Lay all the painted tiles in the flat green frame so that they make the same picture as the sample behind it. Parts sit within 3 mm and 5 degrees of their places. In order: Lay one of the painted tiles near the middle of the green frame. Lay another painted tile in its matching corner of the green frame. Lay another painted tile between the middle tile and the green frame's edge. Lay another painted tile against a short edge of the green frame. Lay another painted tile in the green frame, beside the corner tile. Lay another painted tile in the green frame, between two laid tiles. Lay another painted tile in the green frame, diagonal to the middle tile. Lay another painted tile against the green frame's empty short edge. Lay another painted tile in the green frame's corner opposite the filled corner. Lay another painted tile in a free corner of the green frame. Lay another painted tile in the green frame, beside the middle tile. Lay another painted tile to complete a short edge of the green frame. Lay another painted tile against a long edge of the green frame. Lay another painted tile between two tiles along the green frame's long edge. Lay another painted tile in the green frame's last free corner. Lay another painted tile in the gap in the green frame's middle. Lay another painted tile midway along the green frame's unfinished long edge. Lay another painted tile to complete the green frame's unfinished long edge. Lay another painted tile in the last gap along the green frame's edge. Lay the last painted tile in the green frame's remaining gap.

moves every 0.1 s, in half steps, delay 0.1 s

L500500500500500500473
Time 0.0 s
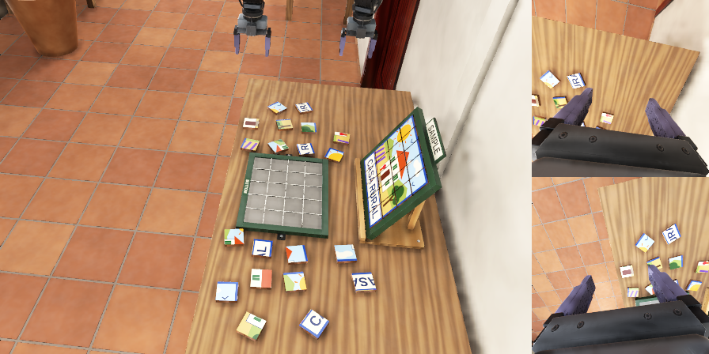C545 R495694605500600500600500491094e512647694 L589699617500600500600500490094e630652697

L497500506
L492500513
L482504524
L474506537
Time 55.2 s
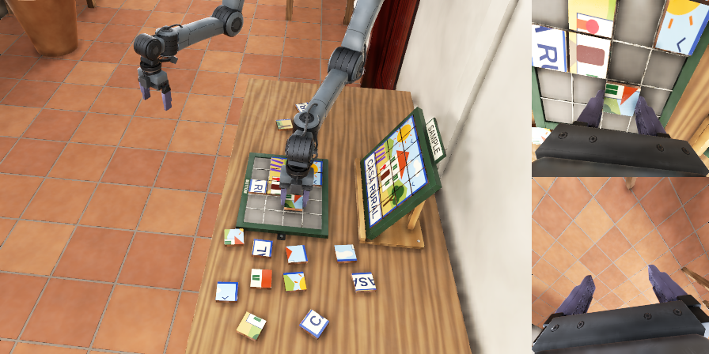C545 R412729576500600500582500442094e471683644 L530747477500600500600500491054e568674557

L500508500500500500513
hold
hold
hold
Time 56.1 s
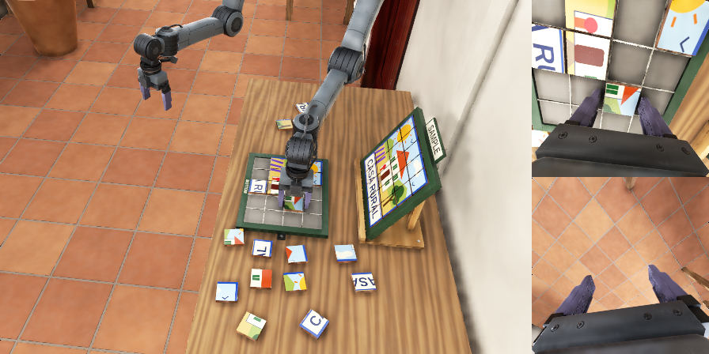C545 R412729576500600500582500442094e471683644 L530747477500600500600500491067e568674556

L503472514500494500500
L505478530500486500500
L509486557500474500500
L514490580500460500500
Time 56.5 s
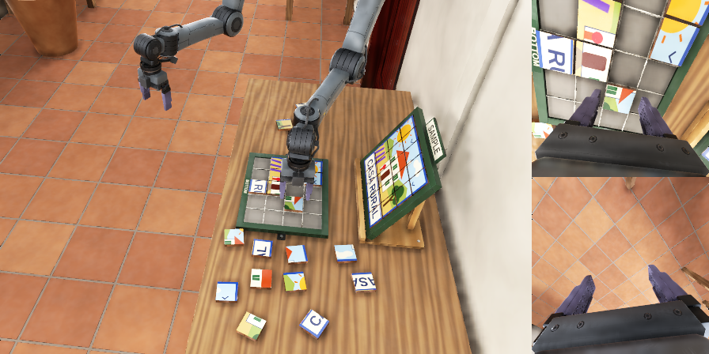C545 R412729576500600500582500442094e471683644 L531742481500600499600500499067e570677560

L519494598500452500500
L520496606502446499500
L521500610502444499500
L521502610500444500500
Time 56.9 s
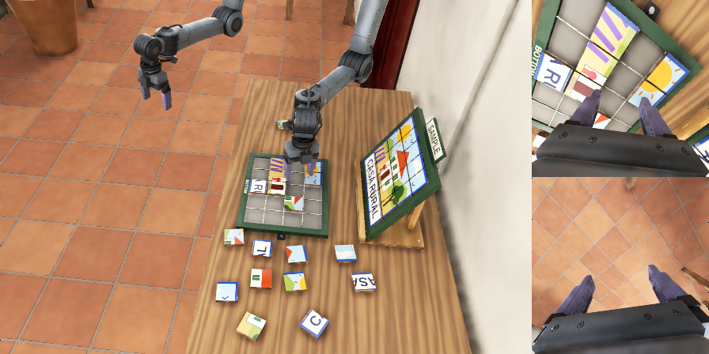C545 R412729576500600500582500442094e471683644 L536740506500600499591501541067e584687580

L522502612502444499500
L522502612502444499500
L522502612502444499500
L522502612502444499500
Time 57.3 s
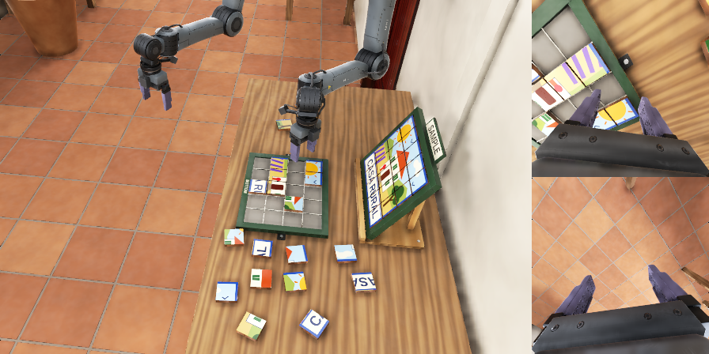C545 R412729576500600500582500442094e471683644 L540740531500600499566501576067e601689590

L521502610500444500500
L521502610500444500500
L521502610502444499500
L521502608502446499500
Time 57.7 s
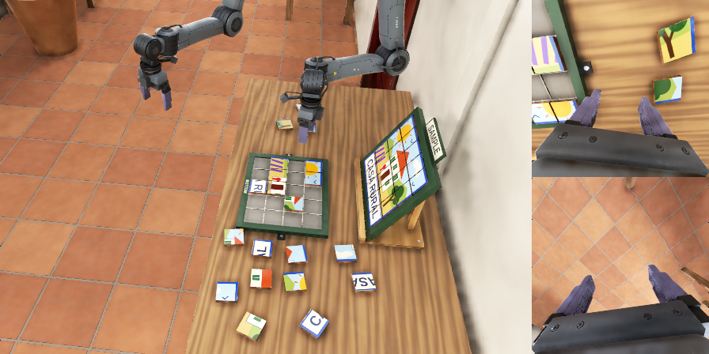C545 R412729576500600500582500442094e471683644 L545741556500600499527501596067e618687592

L517502592502454499500
L513502572502464499500
L509502546500476500500
L505502524500488500500
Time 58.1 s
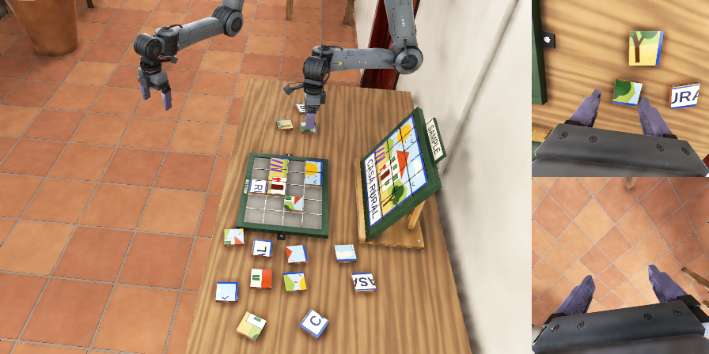C545 R412729576500600500582500442094e471683644 L548741572501600500501500600067e625684590

L502504510
L499504503500498500500
hold
hold
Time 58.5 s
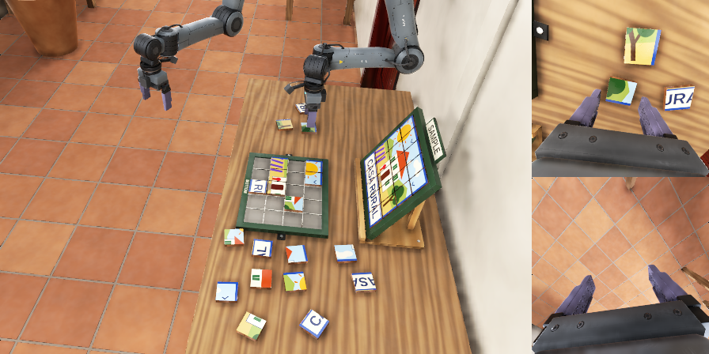C545 R412729576500600500582500442094e471683644 L548742574501600499497501600067e626683590

hold
L500518500500502500500e494508545
L500536500500504500500e485512583
L502540506e478510582
L501534502500502500500e476506565
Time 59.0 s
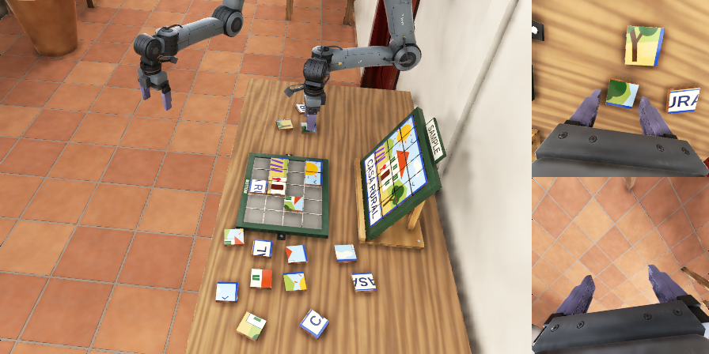C545 R412729576500600500582500442094e471683644 L548747574501600500498500600067e623685603

L502522499e483504543
L503512501
hold
hold
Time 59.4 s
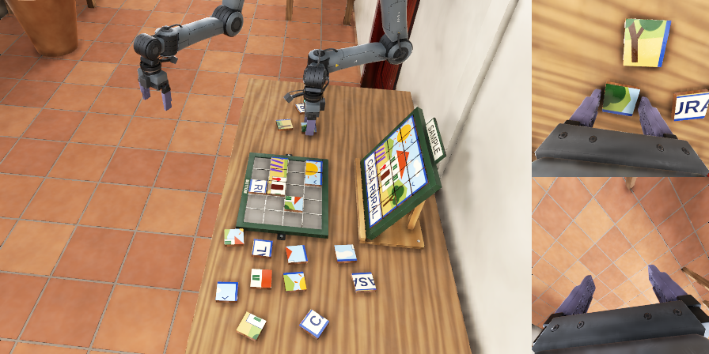C545 R412729576500600500582500442094e471683644 L549751574501600500499500600067e620685610

L499500498500500500460
L499500498500500500460
L500500500500500500460
hold
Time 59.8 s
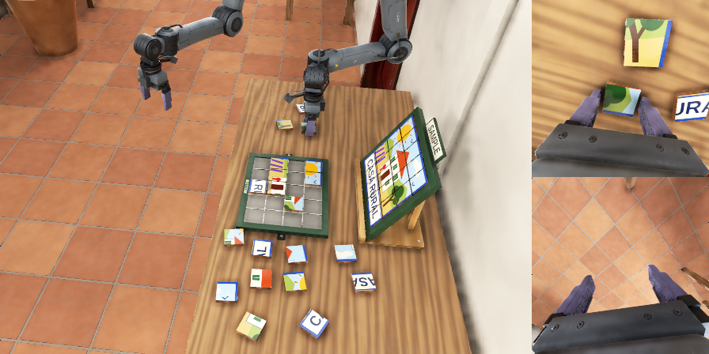C545 R412729576500600500582500442094e471683644 L548751574500600500499500600067e620686610

hold
L500500500500500500460
L500496500500500500490
L498484501500500500490
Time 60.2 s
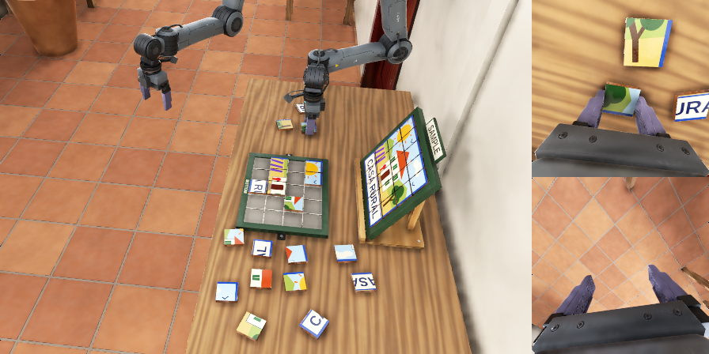C545 R412729576500600500582500442094e471683644 L548751574501600500499500600054e620686610

L497468499500500500490
L501460497
L502460499
L501470502
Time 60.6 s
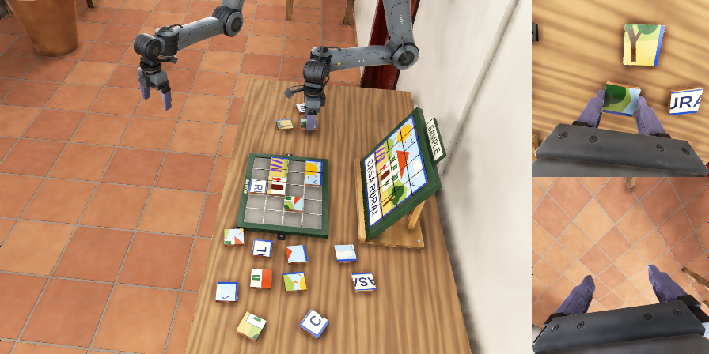C545 R412729576500600500582500442094e471683644 L548744574501600499499501600054e626684594

L501482502
hold
L500498500
hold
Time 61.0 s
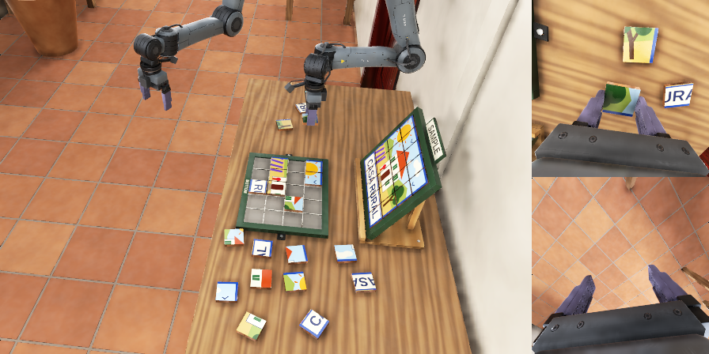C545 R412729576500600500582500442094e471683644 L549741574501600500499500600054e627683591

hold
B501500498
B504501491
B509502480
B514502469
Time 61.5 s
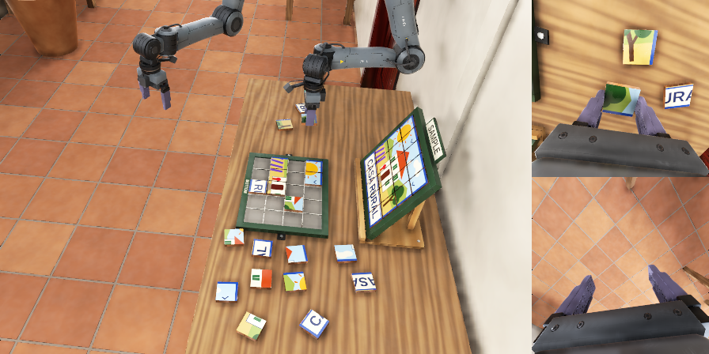C545 R409729579500600500580500440094e470683645 L546741573501600500502500600054e625683587

B519502460
B523503451
B527504443
B530504437
